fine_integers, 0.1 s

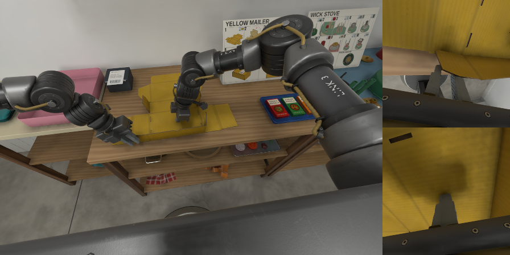R 556 -11 17, 13 22 -97, -99 -4 -14, 0. L 447 171 49, -2 -39 -92, 4 -92 39, 19. Base. Head -8 55. Camera 118 -10 569, 57 -8 -82, -14 -99 0
55595,-1112,1653,-20984,19866,778,0,44714,17140,4901,27428,430,-392,1942,0,0,0,-1412,9605

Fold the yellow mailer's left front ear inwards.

55600,-1192,553,-21027,19910,868,0,48256,15788,6456,26844,666,779,1942,-3,0,2,-1418,9605
